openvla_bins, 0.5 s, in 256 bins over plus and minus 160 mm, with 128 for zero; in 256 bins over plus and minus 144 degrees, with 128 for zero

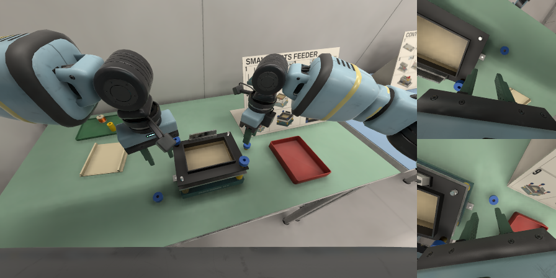R 139 -10 486, 0 65 76, 62 -59 51, 38. L -126 46 382, 0 65 76, -88 36 -31, 40. Base. Head 0 49. Camera 1336, 0 -66 -75

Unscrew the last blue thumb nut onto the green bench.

113 134 78 128 154 158 87 144 75 139 128 159 164 88 128 128 128 128 128
